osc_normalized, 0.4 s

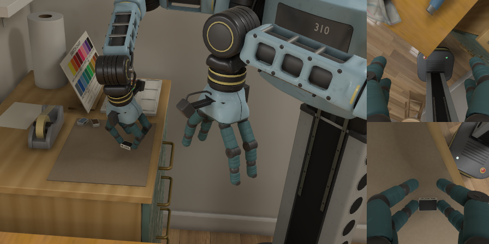R 388 -277 851, -28 -13 -95, -43 90 0, 24, tips 19 -20 131, 19 20 131, -19 22 131, -19 -22 132. L 431 94 1027, 0 0 -100, 0 -100 0, 112, tips 19 66 131, 19 -66 131, -19 -66 131, -19 66 131. Base. Camera 872 551 1446, -54 -68 -49, -80 59 6

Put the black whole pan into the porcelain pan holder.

[-0.261, -0.508, 0.058, 0.013, 0.002, 0.106, 0.55, 0.000, 0.000, 0.000, 0.000, 0.000, 0.000, 0.000, -0.012, -0.004, 0.000, 0.007, -0.001, -0.002, -0.002, 0.001, 0.000, 0.000, 0.000, -1.00, 0.000, 0.000, 0.000, 0.000, 0.000, 0.000, 0.000, 0.000, 0.000, 0.000, 0.000, 0.000, 0.000, 0.000, 0.000]
